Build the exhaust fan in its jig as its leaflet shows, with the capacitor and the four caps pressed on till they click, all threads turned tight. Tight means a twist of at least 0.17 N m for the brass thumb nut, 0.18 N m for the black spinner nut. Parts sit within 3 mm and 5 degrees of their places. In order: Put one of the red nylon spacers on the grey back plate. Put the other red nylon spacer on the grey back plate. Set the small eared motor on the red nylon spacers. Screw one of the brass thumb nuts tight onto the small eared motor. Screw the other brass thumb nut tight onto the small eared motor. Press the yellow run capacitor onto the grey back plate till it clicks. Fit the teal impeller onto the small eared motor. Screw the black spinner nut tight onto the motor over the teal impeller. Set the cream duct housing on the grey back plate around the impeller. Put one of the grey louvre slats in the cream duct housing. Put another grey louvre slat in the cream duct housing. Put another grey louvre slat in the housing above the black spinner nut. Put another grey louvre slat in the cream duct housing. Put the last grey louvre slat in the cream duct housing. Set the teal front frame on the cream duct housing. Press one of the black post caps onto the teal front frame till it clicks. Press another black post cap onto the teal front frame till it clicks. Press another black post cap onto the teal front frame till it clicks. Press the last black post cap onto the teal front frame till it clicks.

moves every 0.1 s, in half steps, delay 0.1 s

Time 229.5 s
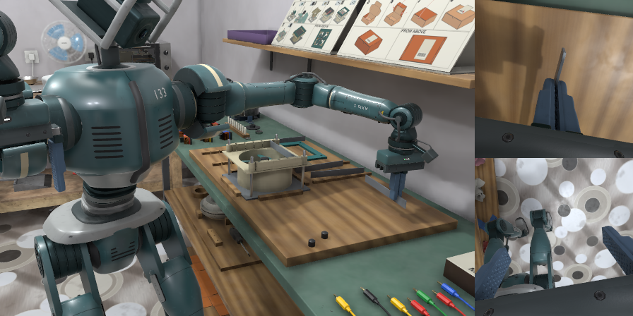C519 R424563382500600500423500437110e357540369 L600615499500600500403500477002e546555551

L447486448499508502500
L461490460499506502500
L472494474500504500500
L486496489
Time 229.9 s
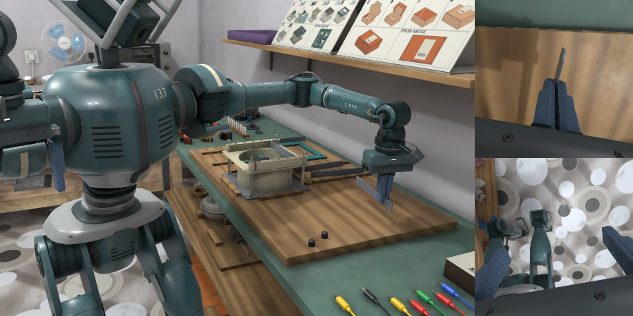C519 R424563381500600500423500437110e357540369 L589612488500600499401499483002e546555550

hold
hold
hold
hold
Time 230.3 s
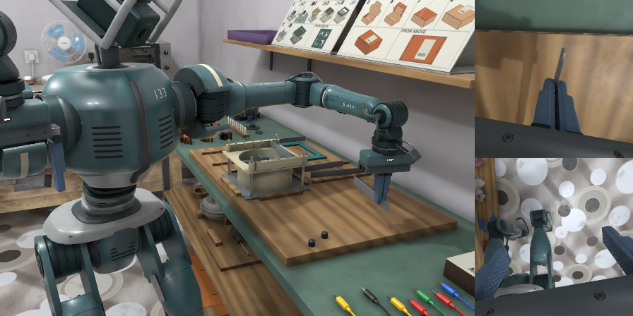C519 R424563382500600500423500437110e357540369 L587612487500600499401500484002e547555550

B499500502
B497501504
L500500500 B495502507
B493503509
B492504511
